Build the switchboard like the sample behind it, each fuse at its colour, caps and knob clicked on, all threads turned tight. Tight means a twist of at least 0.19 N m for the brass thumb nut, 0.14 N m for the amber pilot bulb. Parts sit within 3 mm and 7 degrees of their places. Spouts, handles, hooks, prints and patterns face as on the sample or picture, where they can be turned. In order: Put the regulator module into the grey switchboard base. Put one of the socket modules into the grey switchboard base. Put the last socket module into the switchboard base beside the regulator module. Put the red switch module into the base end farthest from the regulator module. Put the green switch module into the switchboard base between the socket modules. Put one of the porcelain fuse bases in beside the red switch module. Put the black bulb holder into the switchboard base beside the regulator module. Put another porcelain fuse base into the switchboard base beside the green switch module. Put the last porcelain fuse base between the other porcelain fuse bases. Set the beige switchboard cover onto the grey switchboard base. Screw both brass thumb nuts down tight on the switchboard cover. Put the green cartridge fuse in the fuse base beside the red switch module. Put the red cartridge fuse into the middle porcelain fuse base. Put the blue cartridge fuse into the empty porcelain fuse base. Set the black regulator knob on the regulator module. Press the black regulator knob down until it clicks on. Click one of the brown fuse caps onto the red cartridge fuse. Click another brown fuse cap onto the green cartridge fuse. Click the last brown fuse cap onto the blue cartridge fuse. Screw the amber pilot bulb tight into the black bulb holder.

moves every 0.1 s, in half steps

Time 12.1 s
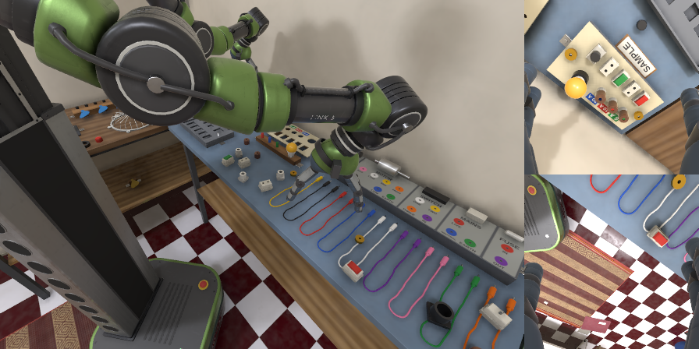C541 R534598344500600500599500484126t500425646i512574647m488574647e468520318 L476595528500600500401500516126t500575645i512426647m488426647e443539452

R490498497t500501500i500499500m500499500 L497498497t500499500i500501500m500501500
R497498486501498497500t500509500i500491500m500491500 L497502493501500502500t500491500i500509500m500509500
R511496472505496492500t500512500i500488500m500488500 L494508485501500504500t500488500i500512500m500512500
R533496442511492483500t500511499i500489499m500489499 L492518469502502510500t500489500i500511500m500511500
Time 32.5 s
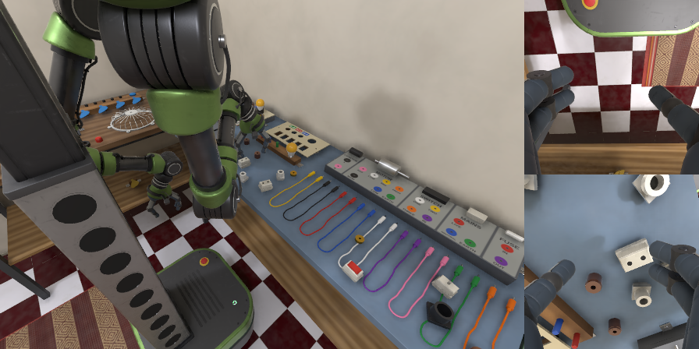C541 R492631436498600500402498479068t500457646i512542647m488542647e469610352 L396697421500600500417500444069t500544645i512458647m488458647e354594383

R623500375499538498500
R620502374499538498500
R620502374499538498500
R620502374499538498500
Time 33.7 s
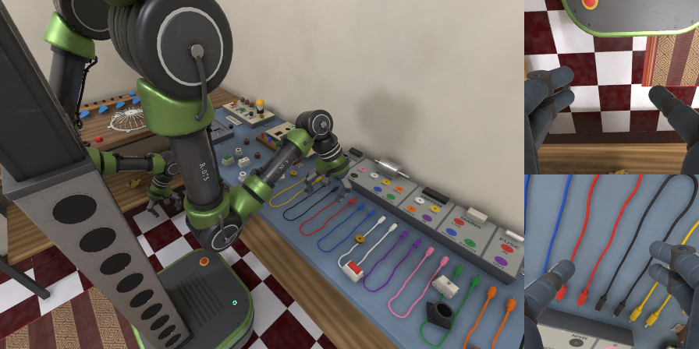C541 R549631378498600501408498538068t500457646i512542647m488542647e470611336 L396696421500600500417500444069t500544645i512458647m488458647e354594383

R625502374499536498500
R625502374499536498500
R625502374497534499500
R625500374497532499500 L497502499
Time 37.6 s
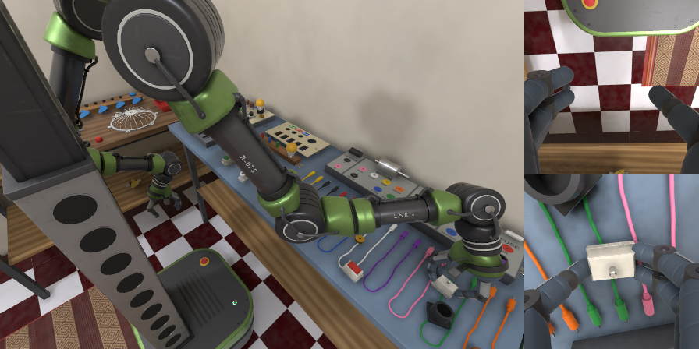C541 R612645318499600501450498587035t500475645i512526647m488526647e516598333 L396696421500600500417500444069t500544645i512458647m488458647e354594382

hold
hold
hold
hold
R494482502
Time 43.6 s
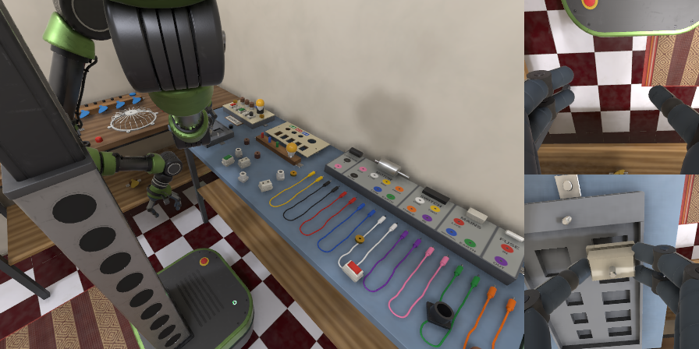C541 R435636491498600499423498436035t500474645i512526647m488526646e447584397 L396697422500600500417500444069t500544645i512458647m488458647e354594383

hold
R501508497
R501516497498502501500
R501524497
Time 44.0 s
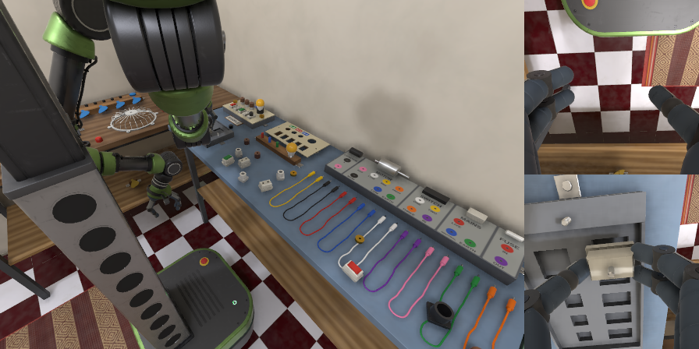C541 R435637491498600498423498437035t500474646i512525646m488525646e447584397 L396697422500600500417500444069t500544645i512458647m488458647e354594383

R501526497
R501526497
R501524497
hold
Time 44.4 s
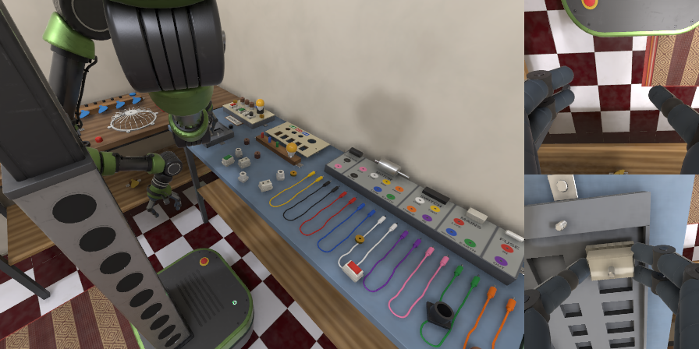C541 R435641491498600498422497437035t500474646i512525646m488526646e447584397 L396697422500600500417500444069t500544645i512458647m488458647e354594383

hold
hold
hold
Rt500511497i500491498m500491498
Rt500504499i500497499m500497499
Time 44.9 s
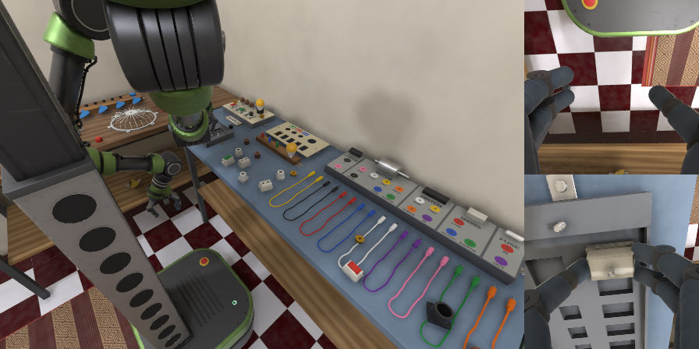C541 R435642491498600498422497437035t500474646i512526647m488526646e447584397 L396697422500600500417500444069t500544645i512458647m488458647e354594383

Rt500499500i500501500m500501500
Rt500498500i500502500m500502500
R499502496t500496500i500503500m500503500
Rt500495500i500503500m500503500
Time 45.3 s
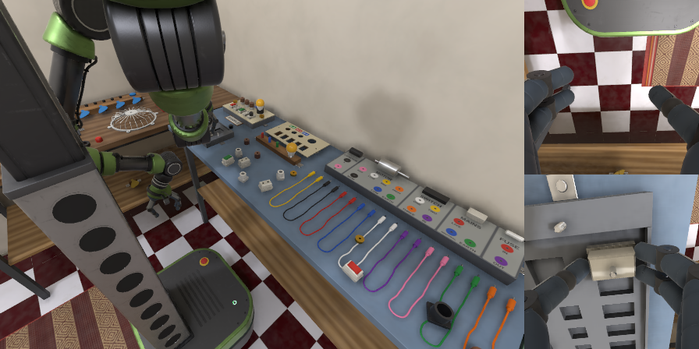C541 R435642491498600498422497437041t500471646i512529647m488529646e447584397 L396697422500600500417500444069t500544645i512458647m488458647e354594383

Rt500488500i500511500m500511500
Rt500487500i500513500m500512500
Rm500510500
Ri500511500m500510500
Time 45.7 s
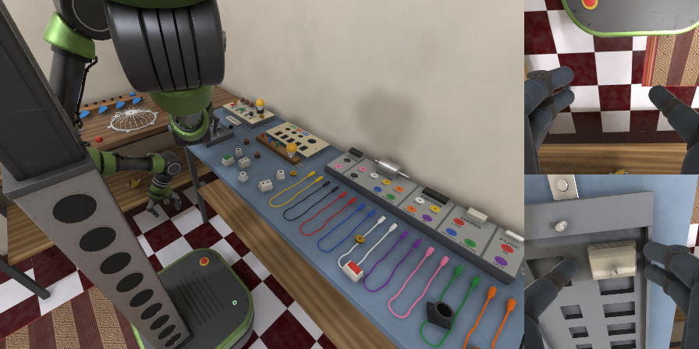C541 R435642491498600498422497437064t500458646i512539647m488540646e447584397 L396697422500600500417500444069t500544645i512458647m488458647e354594383

Ri500509500m500507500
Ri500503500m500502500
Ri500499500
Rm500499500
R501498497m500499500
R500492496
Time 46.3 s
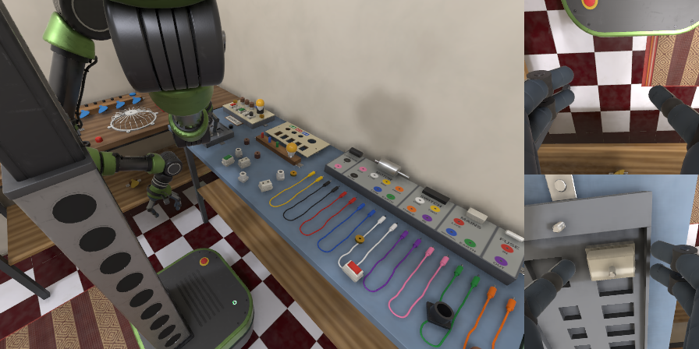C541 R435642491498600498422497437069t500457646i512543647m488543646e447584397 L396697422500600500417500444069t500544645i512458647m488458647e354594383

R500484496
R500476496
R500476496
R499480498
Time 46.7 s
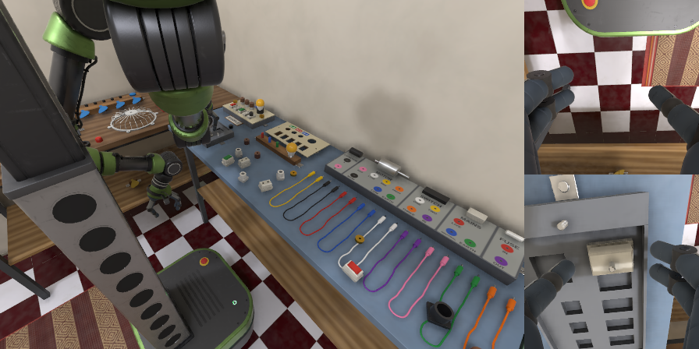C541 R435639491498600498422497437069t500457646i512543647m488543646e447584397 L396697422500600500417500444069t500544645i512458647m488458647e354594383

hold
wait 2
R500500496
hold
B500501500
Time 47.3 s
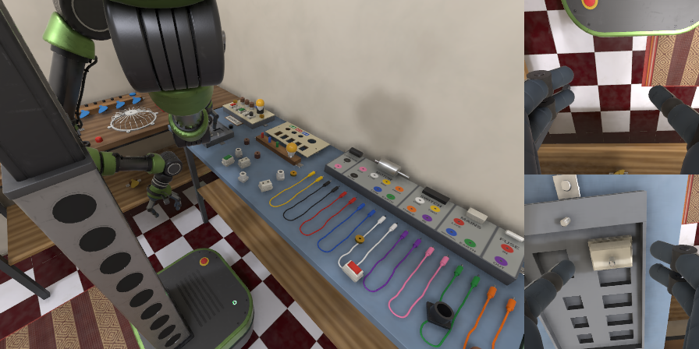C541 R435638491498600498422497437069t500457646i512543647m488543646e447584397 L396697422500600500417500444069t500544645i512458647m488458647e354594383

B500507499
B500519498
R497502499 B500534497
B500546497
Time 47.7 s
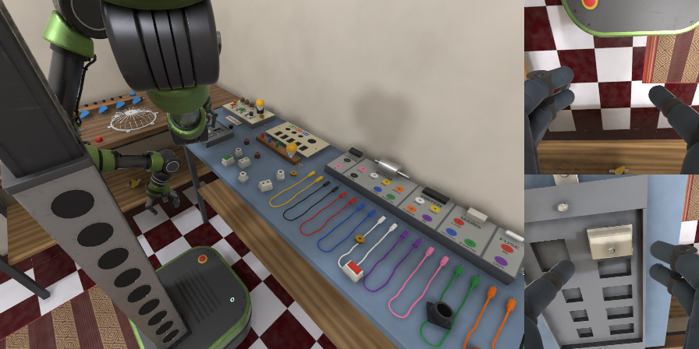C541 R432637495498600498422497438069t500457646i512543647m488543646e443584402 L392696426499600501417500444069t500544645i512458647m488458647e350594388

B500553496
B500555496
B500552496
B501544496
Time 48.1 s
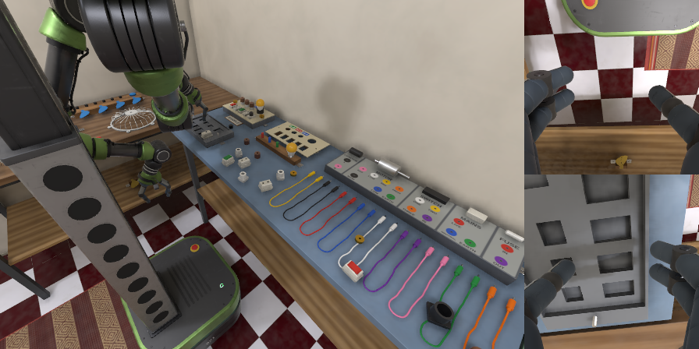C541 R417638513498600497421497438069t500457646i512543647m488543646e429584419 L378697444500600500416500445069t500544645i512458647m488458647e336594405

B501533497
B500520498
hold
hold
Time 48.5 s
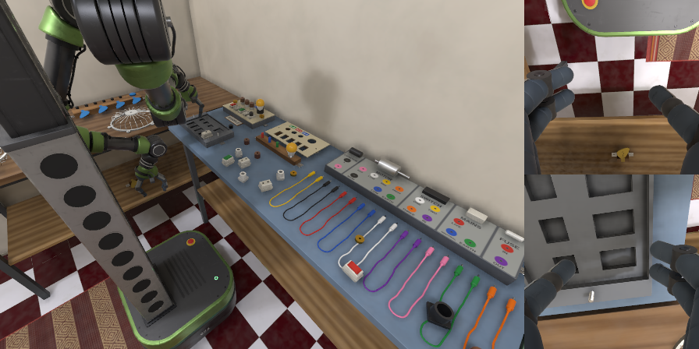C541 R412638521498600497421497439069t500457646i512543647m488543646e423584426 L372697452500600500416500446069t500544645i512458647m488458647e329594414

hold
hold
hold
hold
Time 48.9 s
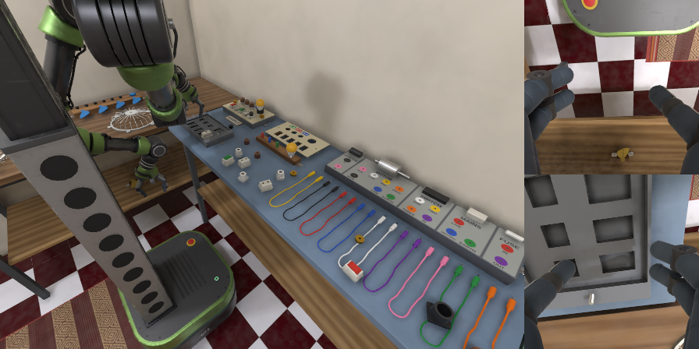C541 R413638519498600498421497439069t500457646i512543647m488543646e423584426 L373696451500600500416500446069t500544645i512458647m488458647e330594413

hold
hold
hold
R506490489
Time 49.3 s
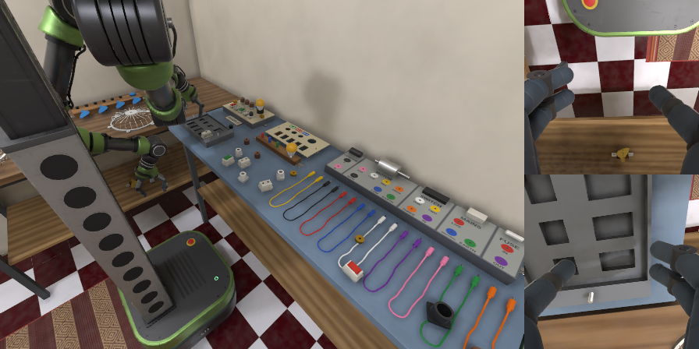C541 R413638520498600498421497439069t500457646i512543647m488543646e423584426 L372697451500600500416500446069t500544645i512458647m488458647e330594413

R514484482
R533478459
R556478433
R579484405500502500500
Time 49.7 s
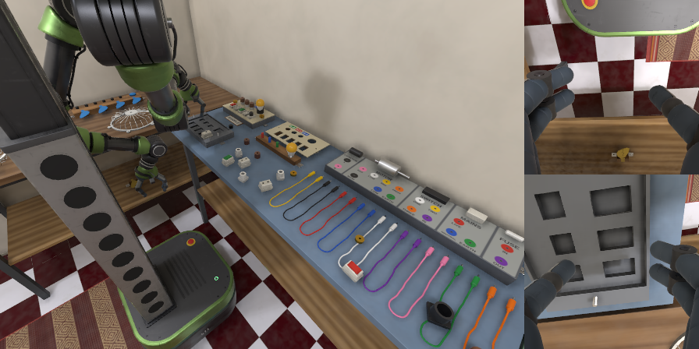C541 R417635515498600498421497439069t500457646i512543647m488543646e425589421 L372697451500600500416500446069t500544645i512458647m488458647e330594413

R594490388
R603496378
R604498376
R606500375499502498500
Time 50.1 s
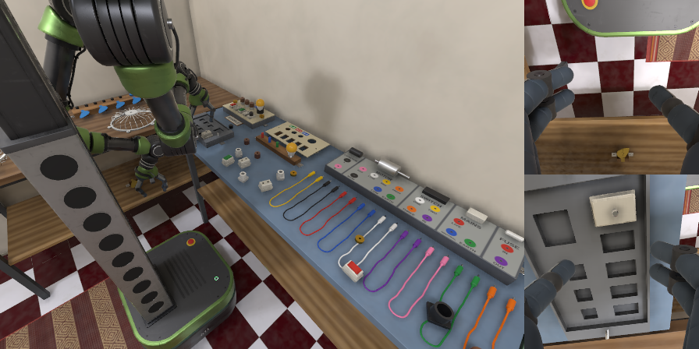C541 R432634498498600498420497440069t500457646i512543647m488543646e433601405 L373697451500600500416500446069t500544645i512458647m488458647e330594413

R606502375
R606502375499502498500
R605502373
R606502375502502499500
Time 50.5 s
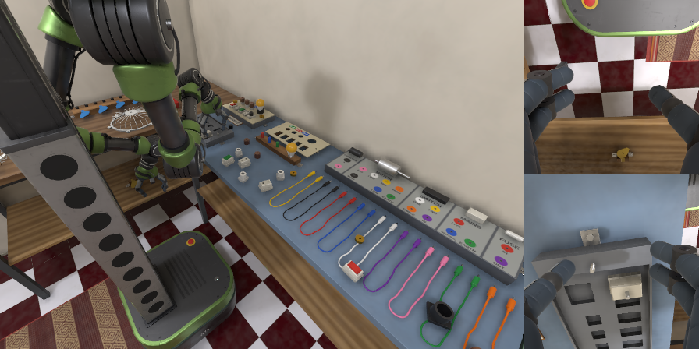C541 R449634479498600499420498440069t500457646i512543647m488543646e440608387 L373697451500600500416500446069t500544645i512458647m488458647e330594413

R606502375
R606502375
R604502376499502498500
R601506379
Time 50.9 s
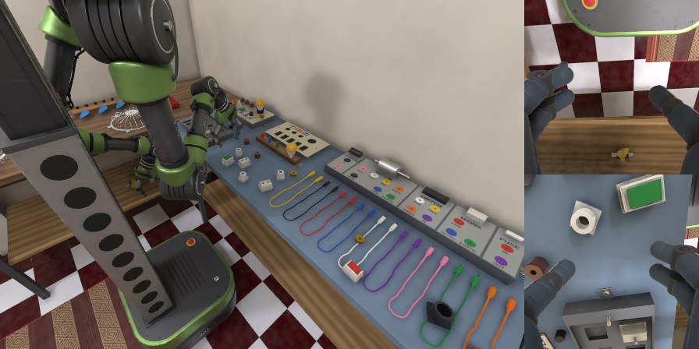C541 R465634460498600500419498441069t500457646i512543647m488543646e443611369 L373697451500600500416500446069t500544645i512458647m488458647e330594413

R593510386499502498500
R574518409499502498500
R554522434
R530518462
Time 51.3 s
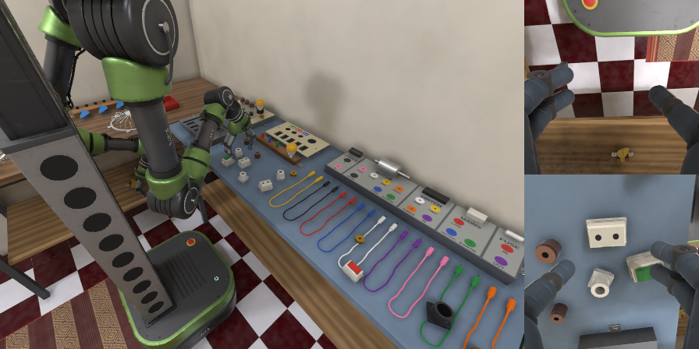C541 R479636444498600500419498442069t500457646i512543647m488543646e440611356 L373696451500600500416500446069t500544645i512458647m488458647e330594413

hold
hold
R499504496
hold
hold
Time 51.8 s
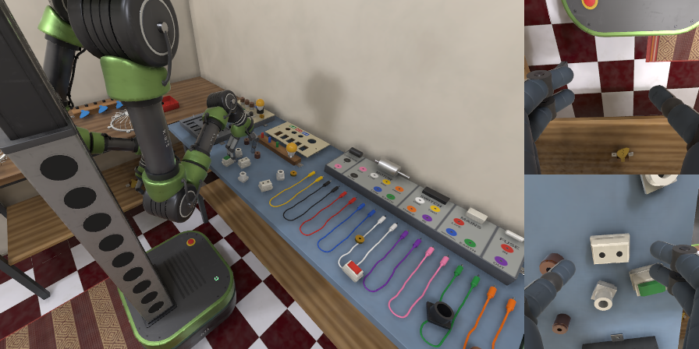C541 R481637442499600499419498442069t500457646i512543647m488543646e439611354 L373697451500600500416500446069t500544645i512458647m488458647e330594413

hold
hold
R496502501
hold
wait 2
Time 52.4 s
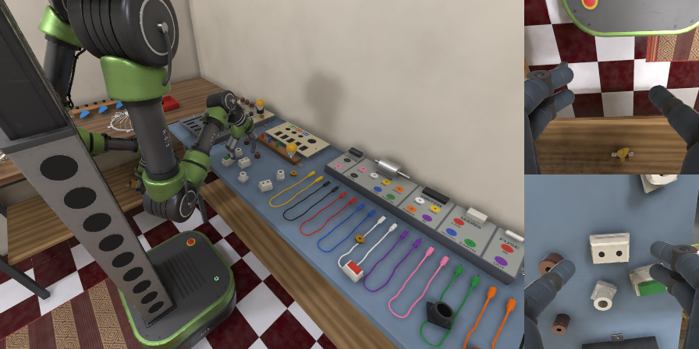C541 R480637443499600499419498442069t500457646i512543647m488543646e439611354 L373696451500600500416500446069t500544645i512458647m488458647e330594413

hold
R497516499500504500500t500505500i500495500m500495500
R497532499500506500500
R497546499t500505500i500495500m500495500
R499548498502504499500t500505500i500495500m500495500
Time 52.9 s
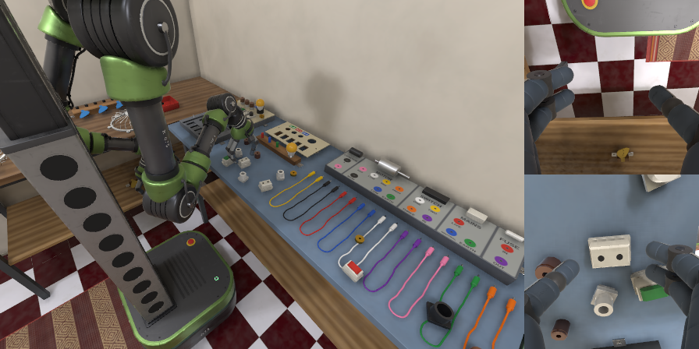C541 R480641443498600499417498444060t500461646i512538647m488539646e439611354 L373697451500600500416500446069t500544645i512458647m488458647e330594413

R499536498t500505500i500495500m500495500
Rt500505500i500495500m500495500
Rt500505500i500495500m500495500
Rt500505500i500495500m500495500
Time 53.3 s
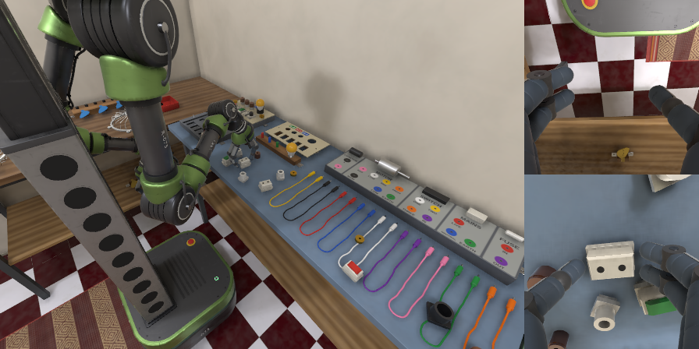C541 R480645443499600500417499445049t500467646i512533647m488533646e439611352 L373696451500600500416500446069t500544645i512458647m488458647e330594413

Rt500506500i500495500m500495500
Rt500506500i500495500m500495500
Rt500506500i500495500m500495500
Rt500506500i500495500m500495500
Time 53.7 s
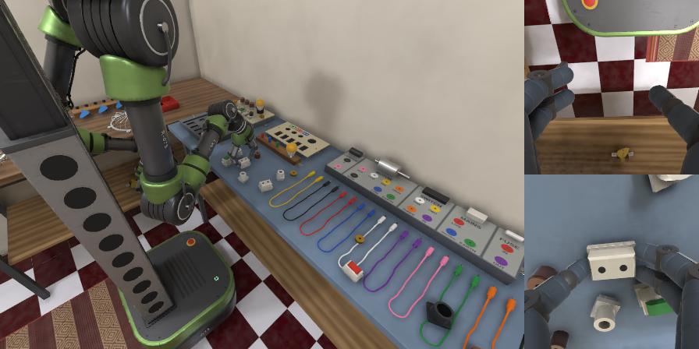C541 R480645443499600500417499444037t500473646i512528647m488528647e439611352 L373696451500600500416500446069t500544645i512458647m488458647e330594413

Rt500503499i500498500m500498500
Rt500509497i500494498m500494498
Rt500514495i500490497m500490497
Rt500514495i500489497m500489497
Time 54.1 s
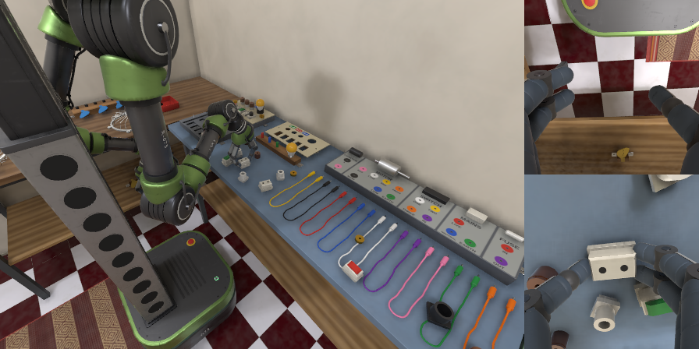C541 R480645443499600500417499444035t500475645i512527647m488527646e439611352 L373697451500600500416500446069t500544645i512458647m488458647e330594413

R497498499t500514495i500488497m500488497
R497482499
R497462499
R494436502
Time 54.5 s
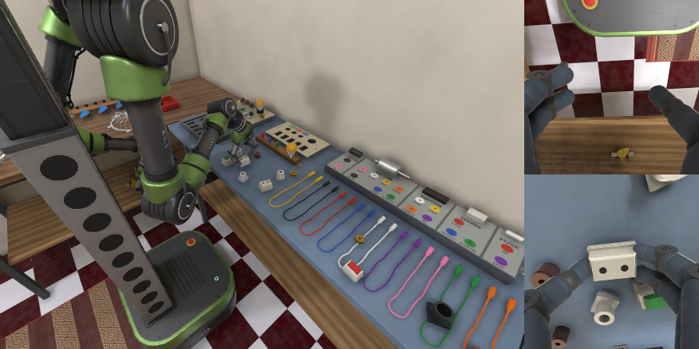C541 R480642443499600500417499444035t500475645i512527647m488527646e439611353 L373696451500600500416500446069t500544645i512458647m488458647e330594413

R487418510
R466418535500498500500
R440430562
R417452590498496501500
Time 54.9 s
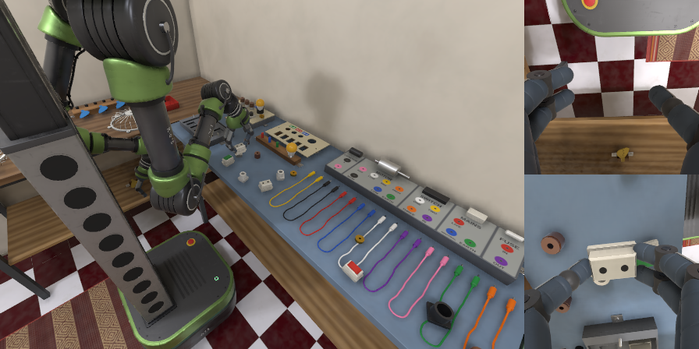C541 R475630448499600500417499444035t500475645i512527647m488527646e441611360 L373696451500600500416500446069t500544645i512458647m488458647e330594413

R398470608498496501500
R389482616500496500500
R386490620500496500500
R384492620500494500500
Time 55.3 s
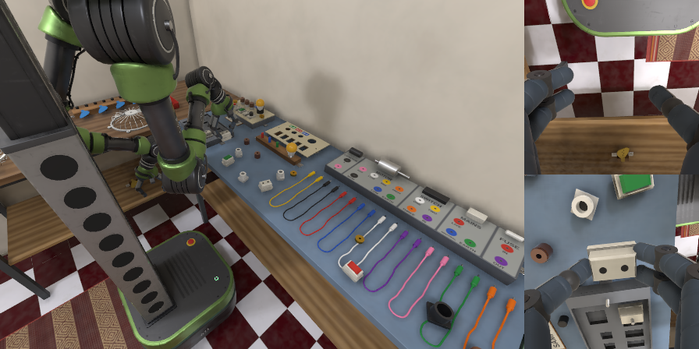C541 R459626467499600499419499442035t500475645i512527647m488527646e442610376 L373697451500600500416500446069t500544645i512458647m488458647e330594413

R386494620
R386494620501494502500
R386494620503494501500
R386494620503494501500
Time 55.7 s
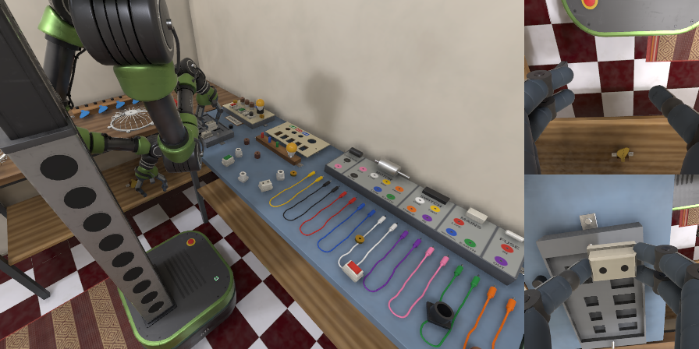C541 R441626486499600499420499440035t500476645i512527647m488527646e438605394 L373697451500600500416500446069t500544645i512458647m488458647e330594413

R386496620503494501500
R386500620
R389508616501496502500
R404526602501496502500
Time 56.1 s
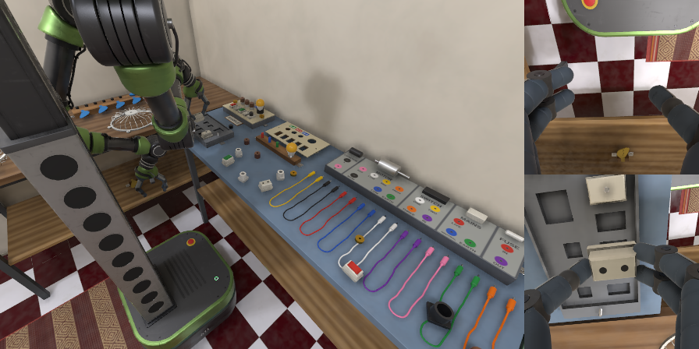C541 R423626505499600499422498438035t500476645i512527647m488527646e430597411 L372697451500600500416500446069t500544645i512458647m488458647e330594413

R424544579
R452554549
R475552525503498501500
R492540507
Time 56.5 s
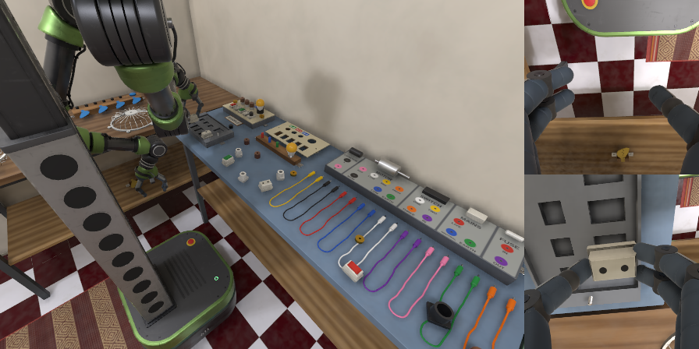C541 R416633514499600499423498437035t500476645i512527647m488527646e425590420 L372697451500600500416500446069t500544645i512458647m488458647e330594413

R497526499
hold
R499508496
hold
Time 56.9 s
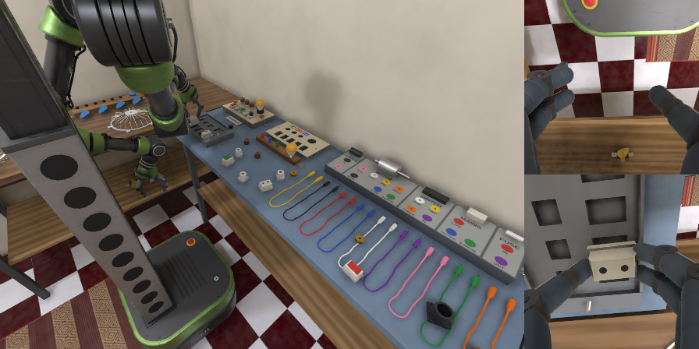C541 R415636514499600499423498436035t500476645i512527647m488527646e425590419 L372697451500600500416500446069t500544645i512458647m488458647e330594413

Rt500513497i500487497
hold
R501500497
hold
hold
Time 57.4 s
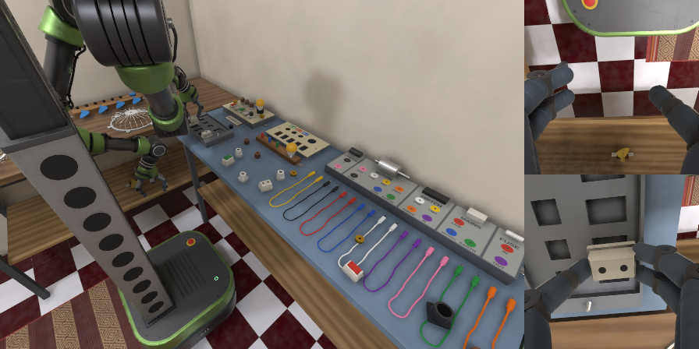C541 R415636514498600499423498436035t500475645i512527647m488527646e425590419 L372697451500600500416500446069t500544645i512458647m488458647e330594413

hold
hold
R500500496
R502498495
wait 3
